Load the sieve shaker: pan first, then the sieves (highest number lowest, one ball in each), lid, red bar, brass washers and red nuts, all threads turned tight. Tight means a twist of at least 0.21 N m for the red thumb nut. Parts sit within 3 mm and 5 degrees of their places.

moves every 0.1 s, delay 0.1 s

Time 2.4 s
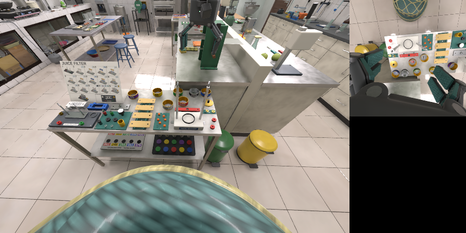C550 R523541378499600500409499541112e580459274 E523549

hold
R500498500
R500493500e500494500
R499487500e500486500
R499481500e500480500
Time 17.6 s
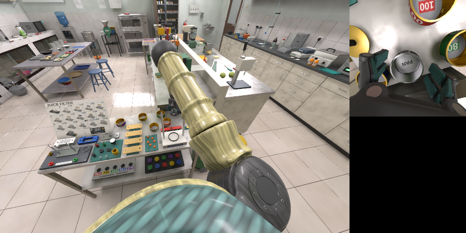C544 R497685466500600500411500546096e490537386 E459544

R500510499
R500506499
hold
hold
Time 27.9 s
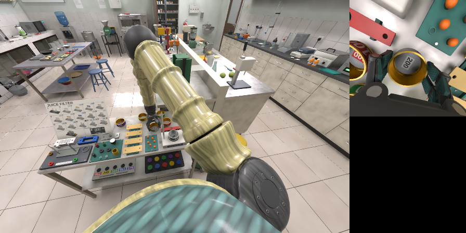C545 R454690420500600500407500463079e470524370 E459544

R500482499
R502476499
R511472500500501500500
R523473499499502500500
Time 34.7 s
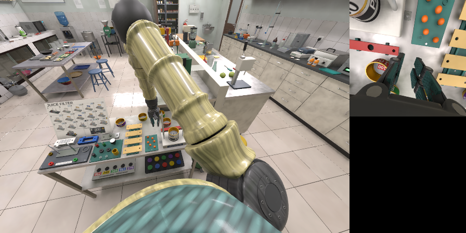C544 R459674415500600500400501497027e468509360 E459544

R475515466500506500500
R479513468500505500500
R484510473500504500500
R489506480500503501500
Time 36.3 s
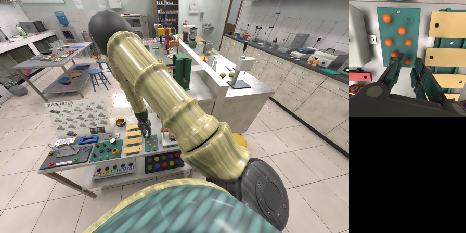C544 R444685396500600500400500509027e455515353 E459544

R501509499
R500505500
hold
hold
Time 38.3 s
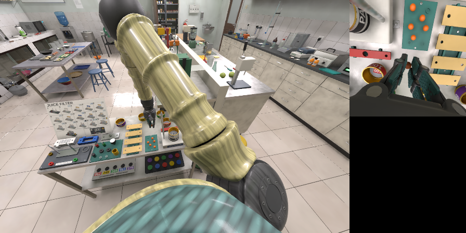C544 R456668411500600500400500500014e467504355 E459544

R540476520501494499500e532482508
R541478509500494500500e532480505
R541480499500494500500
R539484486500495500500
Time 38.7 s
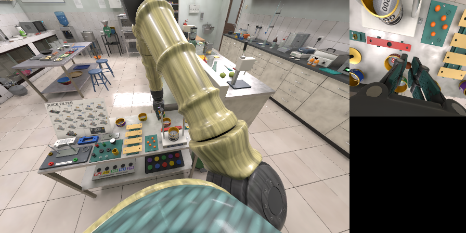C545 R473657420500600500400500492013e482496359 E459544

R536487476500496499500
R532491469500497499500
R527496463500497500500
R522503460
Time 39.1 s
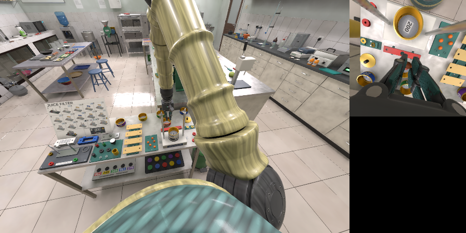C544 R489652411500600501401500485013e494487357 E459544

R518509461499499499500
R511517466499499499500
R506524473
R503527485
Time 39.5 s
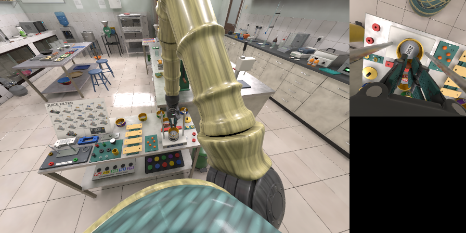C544 R497656395500600500401500483013e500484358 E459544

R501526496
R500523499
R499520500
R500515500
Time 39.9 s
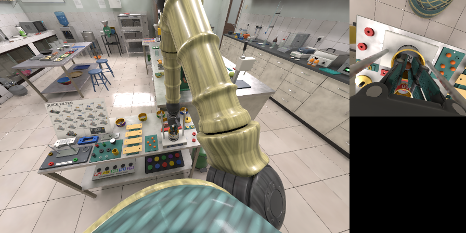C545 R497667391500600500402500483013e500492365 E459544

R500510500
R500506500
R499503499
R499501499
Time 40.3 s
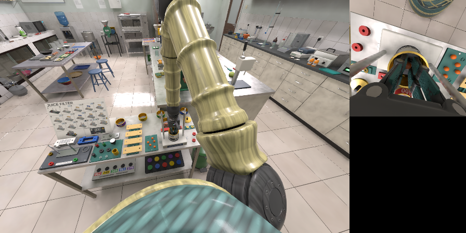C544 R497672392500600500402500483013e500496369 E459544

hold
hold
hold
hold
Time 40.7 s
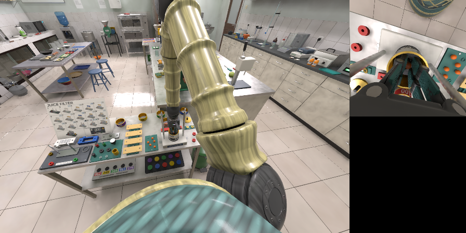C544 R497672391500600500402500483013e500497369 E459544

hold
R500501500
hold
hold
R500500500
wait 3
R500500500500500500510
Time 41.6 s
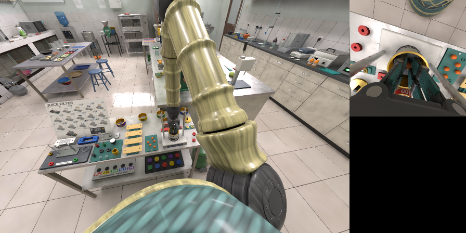C544 R497672392500600500402500483013e500497369 E459544

R500500500500500500508
hold
hold
R499498499
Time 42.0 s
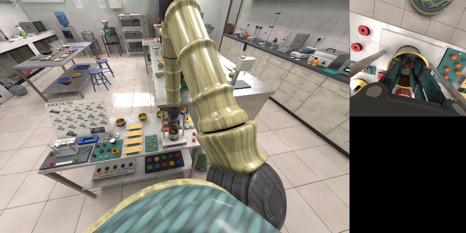C544 R497672392500600500402500483022e500497369 E459544

R500493499
R500486499
R500479499
R500475500
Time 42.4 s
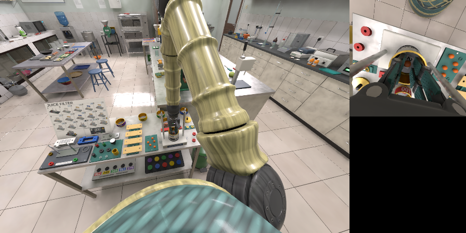C545 R497668391500600500402500483022e500494367 E459544

R500474500
R499477503
R497484511
R494492521
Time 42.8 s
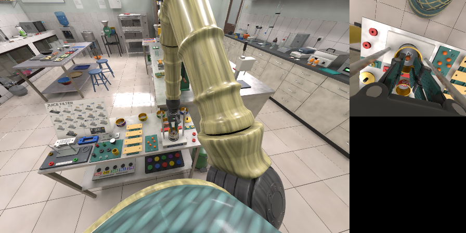C544 R497658393500600500402500483022e501486360 E459544

R492500529
R490506533500500500519
R488511537
R487516538500500500537
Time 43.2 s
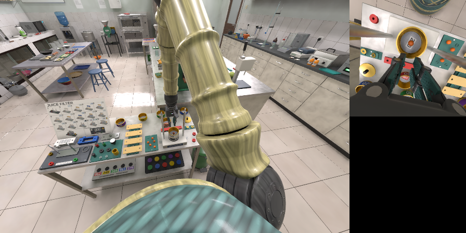C544 R494659405500600500402500483026e498488361 E459544

R486520539
R486524538501500500522
R486526536
R486527532501500500526
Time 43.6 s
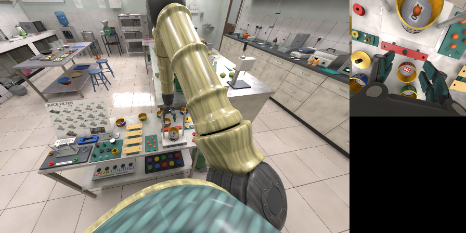C544 R488668422500600500402500483076e494500369 E459544

R487526528
R488525524
R490521519
R493516513
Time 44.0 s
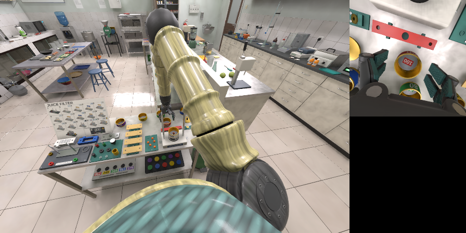C544 R482679434501600500402501483096e489514376 E459544

R496507506
hold
hold
hold
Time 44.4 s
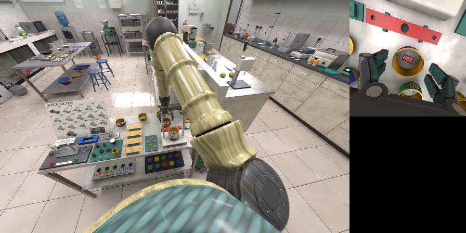C544 R481682436500600500402500483096e488519378 E459544

hold
hold
hold
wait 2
R500507500
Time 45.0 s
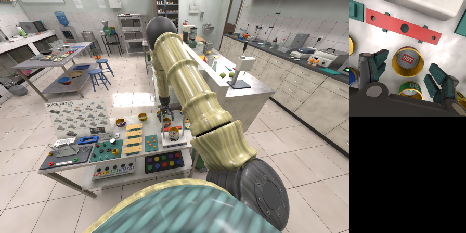C544 R481682436500600500402500483096e488519378 E459544

R500514500
R500517500
R500515500
R500510500
